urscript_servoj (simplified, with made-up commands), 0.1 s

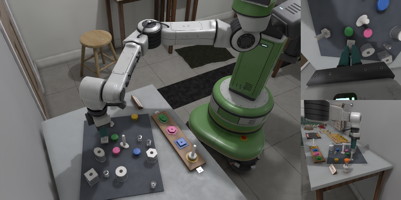R joints 57 89 -96 83 90 -84 50, 900 -241 77, 0 0 -100, 40 92 0, 10. Torso joints 287. Base. Camera 1213 256 802, -55 -46 -70, -64 77 1
servoj([1.0028, 1.5524, -1.6782, 1.4548, 1.5637, -1.4602, 0.8667])
rq_move(228)
set_torso([0.287])
set_base([0.000, 0.000, 0.0000])

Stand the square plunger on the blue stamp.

servoj([1.0227, 1.6103, -1.6320, 1.5136, 1.6122, -1.5098, 0.8783])
rq_move(235)
set_torso([0.285])
